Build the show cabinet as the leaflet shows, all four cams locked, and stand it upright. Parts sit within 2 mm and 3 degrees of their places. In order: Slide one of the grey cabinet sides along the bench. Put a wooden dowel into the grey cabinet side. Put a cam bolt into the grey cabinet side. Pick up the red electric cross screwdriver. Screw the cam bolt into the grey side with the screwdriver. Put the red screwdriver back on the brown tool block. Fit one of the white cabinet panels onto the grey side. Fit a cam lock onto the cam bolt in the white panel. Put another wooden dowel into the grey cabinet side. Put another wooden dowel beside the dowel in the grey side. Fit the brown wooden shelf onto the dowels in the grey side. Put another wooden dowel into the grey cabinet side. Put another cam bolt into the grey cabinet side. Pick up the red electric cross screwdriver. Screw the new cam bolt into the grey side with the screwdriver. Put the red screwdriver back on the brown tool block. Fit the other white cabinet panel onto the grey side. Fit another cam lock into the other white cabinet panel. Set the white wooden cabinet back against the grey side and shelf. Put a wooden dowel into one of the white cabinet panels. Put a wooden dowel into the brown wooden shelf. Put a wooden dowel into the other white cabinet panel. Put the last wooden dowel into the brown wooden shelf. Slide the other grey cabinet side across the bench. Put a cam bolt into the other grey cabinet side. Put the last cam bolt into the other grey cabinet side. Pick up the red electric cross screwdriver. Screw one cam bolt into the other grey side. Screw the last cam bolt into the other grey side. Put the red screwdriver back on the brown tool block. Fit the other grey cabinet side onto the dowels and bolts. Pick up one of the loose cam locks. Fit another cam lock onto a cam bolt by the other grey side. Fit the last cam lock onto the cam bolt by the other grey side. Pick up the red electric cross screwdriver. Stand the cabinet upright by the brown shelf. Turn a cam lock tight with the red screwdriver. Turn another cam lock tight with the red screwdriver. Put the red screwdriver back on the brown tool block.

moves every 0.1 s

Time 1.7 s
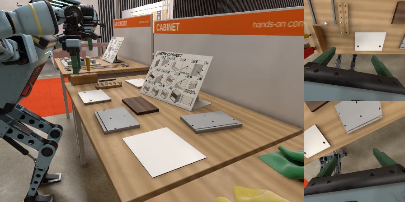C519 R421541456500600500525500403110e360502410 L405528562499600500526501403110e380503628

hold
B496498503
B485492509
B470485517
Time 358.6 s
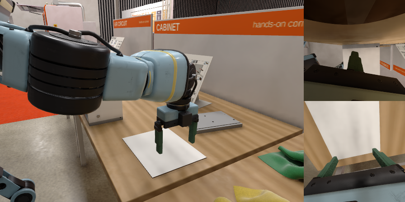C519 R518583377501600501588498547106e470514316 L412589500551534421586475545000e319531527

R501517498
R501525497500499501500
R502527497
R502523498499500501500
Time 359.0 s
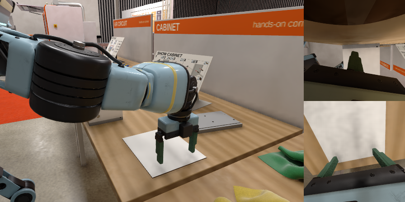C519 R518592376500600501588499547106e470518318 L412589500551534421586475545000e319531527

R501518499
R500513500
R499513499
R499514499
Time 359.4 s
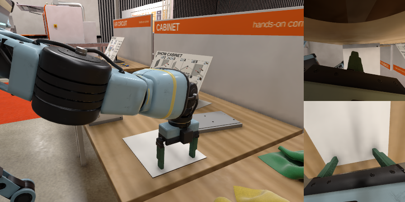C519 R519596376500600500588500547106e470520320 L411589500551534421586475545000e319531527

hold
hold
R496514501499497501500
R491514503499492501500e500501501
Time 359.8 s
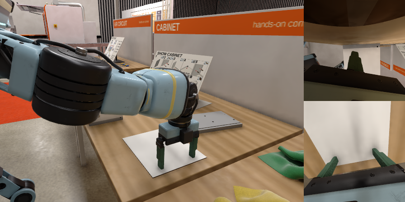C519 R519596376501600499587500549105e470520320 L411589500551534421586475545000e319531527

R483514507500484501500
R476514510500478502500
R471514512500475501500
R469514514500473501500
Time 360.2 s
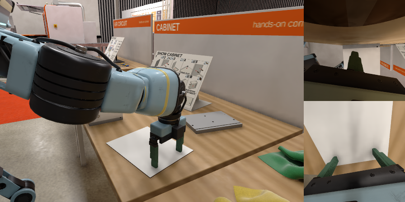C519 R511596381501600500568500573105e470519319 L411589500551534421586475545000e319531527

R474514518500473502500
R481514523500474502500
R492514530500474502500
R502514535500473502500
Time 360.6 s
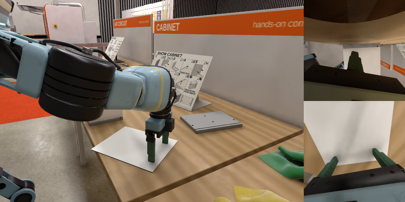C519 R506596391500600500538500592106e471520324 L411589500551534421586475545000e319531527

R506514537500473501500
R504514535500473501500e504504538
R497514524500473501500
R489514512500472501500
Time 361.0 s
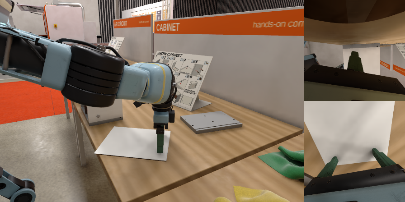C519 R507596403500600500504500600106e473520337 L411589500551534421586475545000e319531527

R479514500500471501500
R473514492500471501500
R469514488499473502500
R469514487499476502500
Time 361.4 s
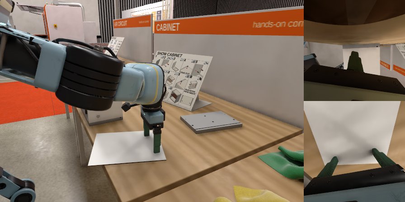C519 R499596402501600500470500595106e472520332 L411589500551534421586475545000e319531527

R475514488499481502500
R482514491499487502500
R488514494
hold
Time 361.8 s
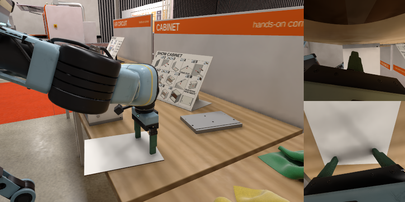C519 R494596399501600500453500588106e472520328 L411589500551534421586475545000e319531527

R493514496
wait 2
R490514494499495502500
R487514493499491502500
R486514492499489502500
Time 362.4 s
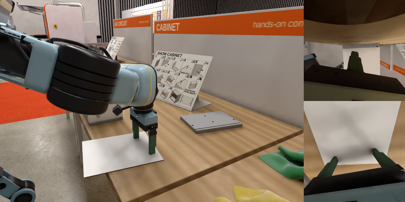C519 R492596399501600500448500586106e472520327 L411589500551534421586475545000e319531527

R486514492499490502500e499501496
R489514494499493502500
hold
hold
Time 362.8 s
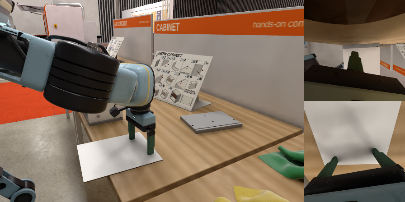C519 R490596398501600501442500581106e472518326 L411589500551534421586475545000e319531527

hold
hold
R494509496 L497498495499500500500
R494502496 L491495489498501499500
R496490497 L481491480497501499500
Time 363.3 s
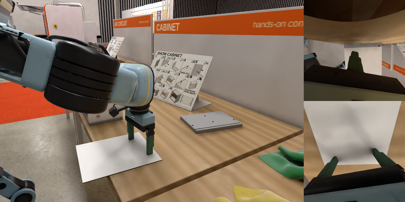C519 R489596397500600500441500581106e472518325 L410588498551534421586476545000e317530527

R498478498 L471488474497501499500
R499475500 L462492473498501499500
R499484500 L458498476
R500493500 L457506482501499500500
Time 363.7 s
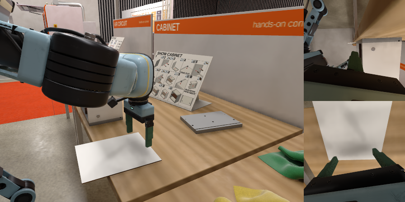C519 R488587397500600500440500580106e472515323 L395584487551530419586475545000e305521527

L460511488502499501500
L469512494502499502500
R500500500 L481509497502500501500
L491505499
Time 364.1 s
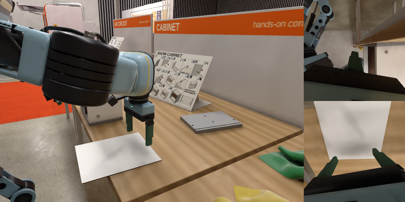C519 R488586397499600500440500580106e472515323 L382589483552534421586475545000e299514527

hold
R500501500
hold
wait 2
B498498500
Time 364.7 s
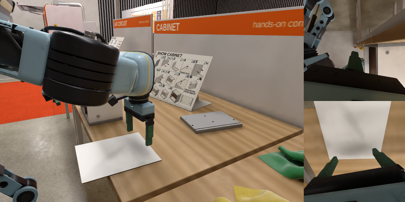C519 R488586397499600500440500580106e472515323 L381589483551534421586475545000e299514527

B493491499
B486483498
B479476498
B476472498
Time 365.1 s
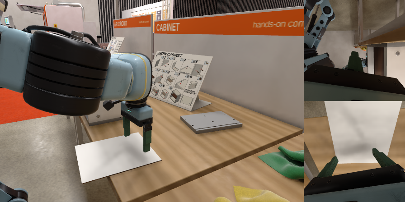C519 R486587386499600499441500581106e470515315 L379589473551534421586475545000e298514519

B477472498
B480477498
B486484498
B494493499
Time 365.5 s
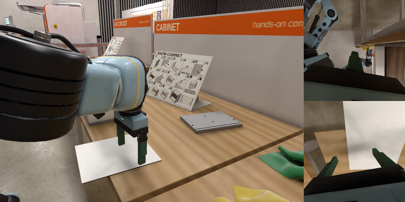C519 R484586373499600500441500581106e467515301 L377589460550534421586475544000e296514506

hold
hold
hold
hold
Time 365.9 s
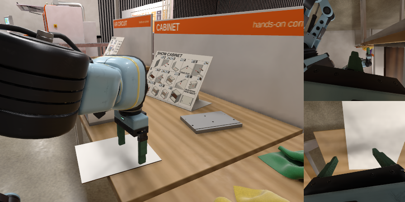C519 R484587374499600500441500581106e467515301 L377589462550534421586475544000e296514506

hold
hold
hold
R499499504499503497460
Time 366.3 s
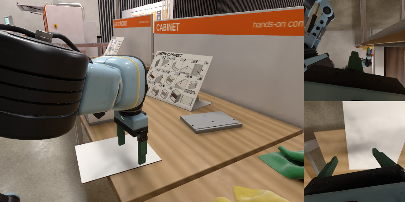C519 R484587374500600499442500581105e467515301 L377589461550534421586475544000e296514506

R498498508497508493460
R495497512495514486460
R492497512494520481460
R487499502497522477471
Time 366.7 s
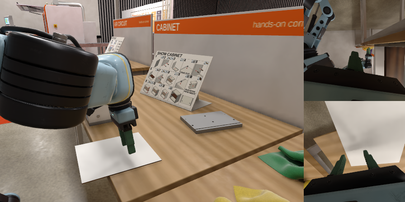C519 R481585378521597491464517592047e468515307 L377589461550534421586475544000e296514506

R484501489501523474500
R481503479506522473500
R479503475510520474500
R478504475516518476500
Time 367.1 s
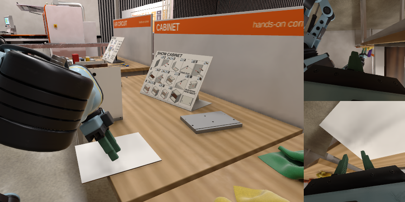C519 R474586371550586489496515599040e466521304 L377589461550534421586475544000e296514506

R479504476520516477500
R478503477524514479500
R478502479527511482500
R478503482530509485500
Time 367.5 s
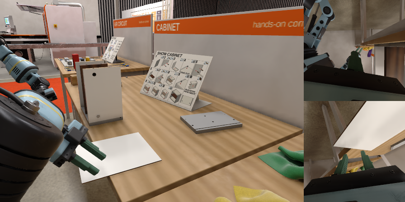C519 R463587360574567506517472594040e459530292 L377589461550534421586475544000e296514506

R478504486532507488500e479513470
R477506494534505492500e480513476
R476508502535503495500e481514482
R476510507535502499500
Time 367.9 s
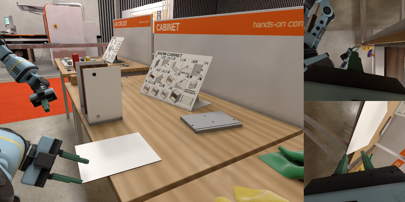C519 R453590358581550531519428567040e450536282 L377589461550534421586475544000e296514506

R476510510535501501500
R476510511534501503500
R478509510532500503500e487515499
R484506507524500503500
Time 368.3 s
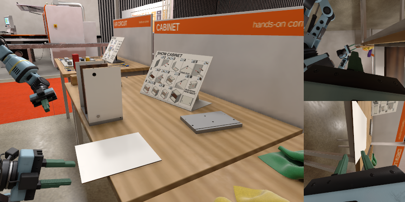C519 R443594362579534551524406526040e443543279 L377589461550534421586475544000e296514506

R490504504515500502500
R495502502507500501500
hold
hold
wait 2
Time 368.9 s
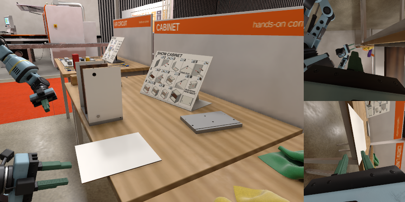C519 R441595363579531554525405517040e442545279 L377589461550534421586475544000e296514506

R503500502503500496500
R507501505506499491500
R511502508509499485500
R514502511511499483500e499514517
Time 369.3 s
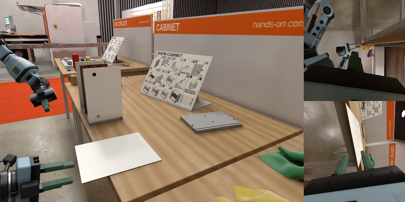C519 R443595364580520556517402512040e441547282 L377589461550534421586475544000e296514506

R517501513509499487500e503510517
R519500514505499492500e505504513
R521500514e506500510
R520500513e507497508
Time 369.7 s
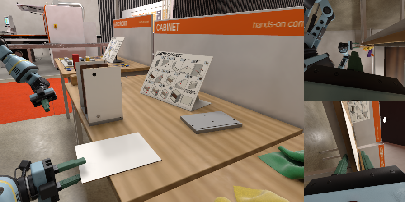C519 R451596371581500558499400500040e442550288 L377589461550534421586475544000e296514506

R516500511
R511500508
R505501503
hold
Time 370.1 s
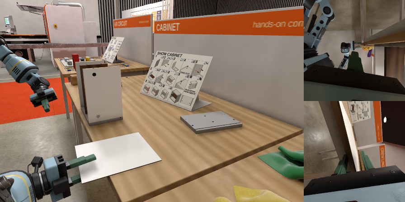C519 R456596374581500558500400501040e444549290 L377589461550534421586475544000e296514506

R500500500
hold
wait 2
R500500500501500500460
hold
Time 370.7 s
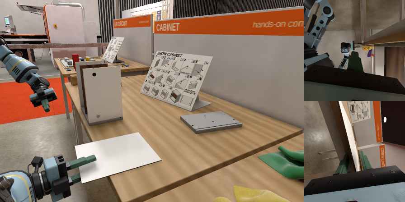C519 R457596374581500558500400500027e444549290 L377589461550534421586475544000e296514506

R500500500500500500500
hold
hold
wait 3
R499496499
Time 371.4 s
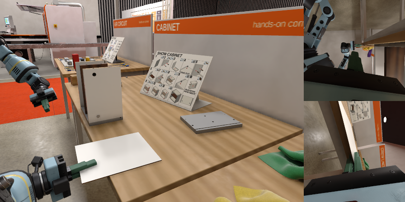C519 R457596374581500558500400500003e444549290 L377589461550534421586475544000e296514506

R497490498
R496480497
R496472498500500500500
R504466503500500501500e509484492
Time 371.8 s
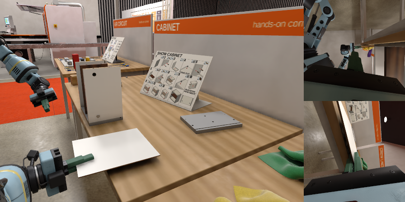C519 R455588373581501558501400501003e445546286 L377589461550534421586475544000e296514506

R515464510499500502500e514480495
R526464518498500504500e516478499
R532463522498500505500e517477501
R535462524499499505500e518475504
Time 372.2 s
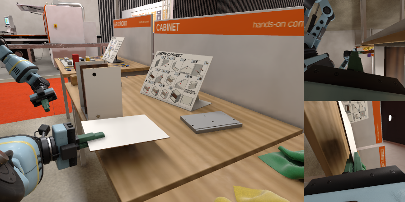C519 R463575379581507558506400504003e452537285 L377589461550534421586475544000e296514506

R535463524498499505500e518475506
R534462525498500505500e518475509
R533462525498500506500
R530461525497500507500
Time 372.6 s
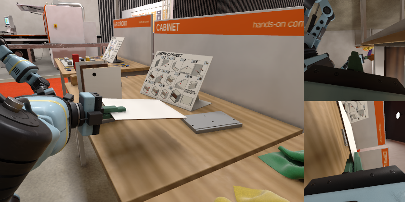C519 R480557391580517558516402508003e459526289 L377589461550534421586475544000e296514506

R526459525495500510500
R520456525494499512500e518464518
R516455524493499514500e517460521
R511456523493500516500e515459523
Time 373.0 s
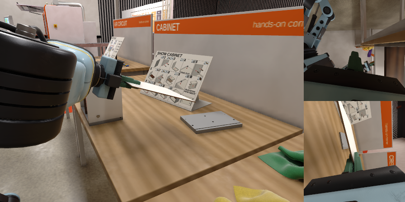C519 R489539402575536556532407517003e467511296 L377589461550534421586475544000e296514506

R507456522493500517500
R505454522492499518500
R504453523491499518500
R504452524491500518500
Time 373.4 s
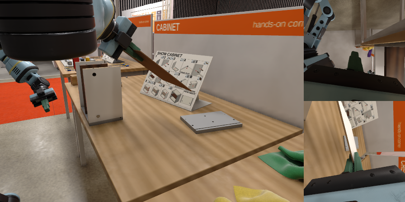C519 R492521410564558551552419527003e471494309 L377589461550534421586475544000e296514506

R503453523492500519500
R503452523492499519500
R502451522492499518500
R501455520493500516500
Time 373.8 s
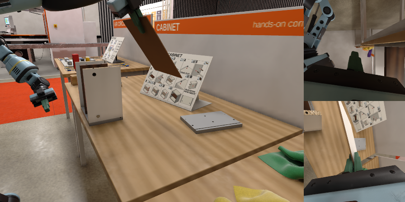C519 R493501420543580541572442538003e470479327 L377589461550534421586475544000e296514506

R500460518494500515500
R498464516494500514500
R492467512493500514500
R486471509493500515500
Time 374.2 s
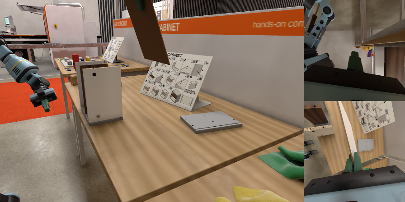C519 R492482428520593530584468544003e462467346 L377589461550534421586475544000e296514506

R475480503494500514500e482480527
R461492495494500512500e493488506
R453502486494500511500e503493488
R450506483495500510500e505490477
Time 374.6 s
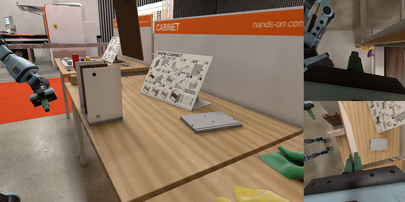C519 R479477428504598522588486546003e458461350 L377589461550534421586475544000e296514506

R457510485496501508500e504491478
R470507489498501506500e503493486
R484504494499500504500e502498492
Re501499498
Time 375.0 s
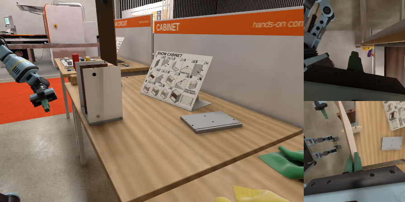C519 R462480422493598517589498546003e459459343 L377589461550534421586475544000e296514506

R499501500
hold
hold
R500500500500500501500
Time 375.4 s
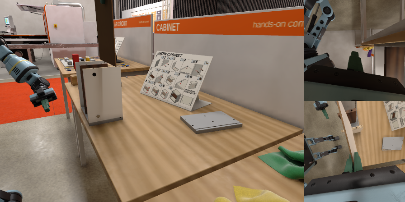C519 R462480422493598517589499546003e460459343 L377589461550534421586475544000e296514506

hold
B501504500
B503509500
B506515500
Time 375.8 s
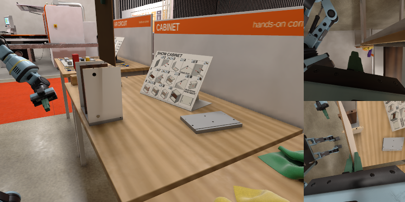C519 R462480424492598517589499546003e459459345 L377589463550534421586475544000e296514508

R500500502499500500500 B508521500
B509526500
B510530500
R499499501 B512533500
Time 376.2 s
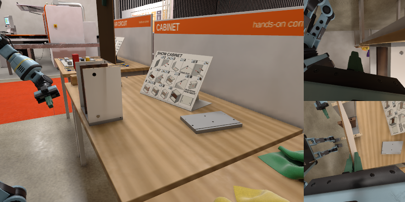C519 R460480436492598516589500546003e458459356 L375589476550534421586475544000e294514519

B513534500
B513535501
B513536501
B512535500
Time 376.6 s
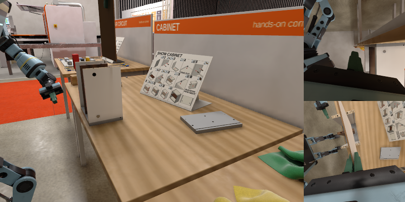C519 R458480451492598516588500547003e455459372 L373589490551534421586475544000e292514535

B511532500
B510529500
B509525500
B508520500
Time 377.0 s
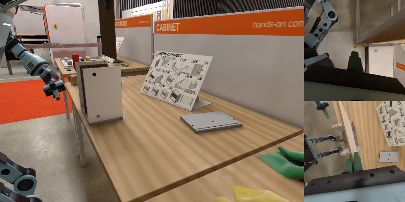C519 R456480466492598516589500547003e453459386 L371589505551534421586475544000e290514548

B506515500
B503510500
hold
hold
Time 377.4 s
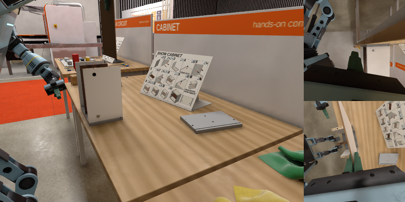C519 R455480469492598516589500547003e453459391 L370589509551534421586475544000e289514553

hold
hold
hold
hold
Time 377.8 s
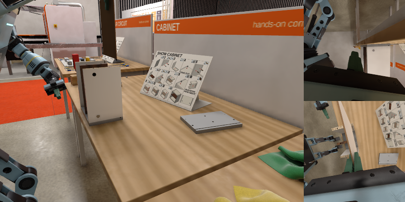C519 R455480469492598516589500547003e453459390 L370589508551534421586475544000e289514553

hold
hold
R500505500 L500498502503501497500
R499509500 L501495504506503493500
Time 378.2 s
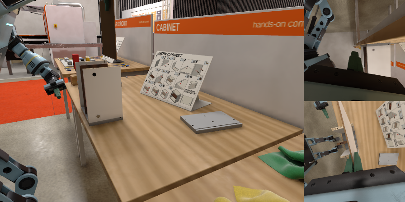C519 R455482469492598516589500547003e453459390 L370588509551535421586471542000e289514553

R499511500501500499500 L502490508511505487500
R499510500 L503486511516507481500
R499507500 L503484513520509478500
L503484514521509478500
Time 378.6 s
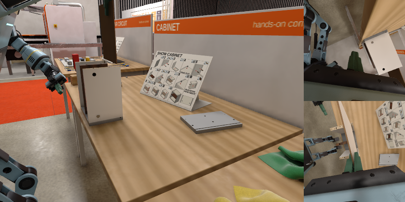C519 R455486469493598517588498547003e454461389 L372582514552540425577440522000e288507554

L503483515522509478500
L503483514522510478500
L504484514522510479500
L504484514522509480500
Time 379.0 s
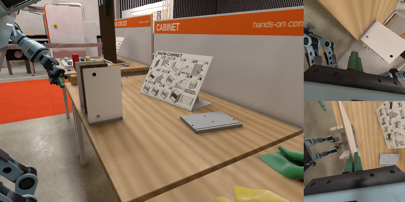C519 R455485469493598517588499547003e454461389 L373575520556547432555417487000e287497555

L504483515523509480500
L503483516525510480500
L503483515525510481500e491481494
L503484515525510482500e486485492
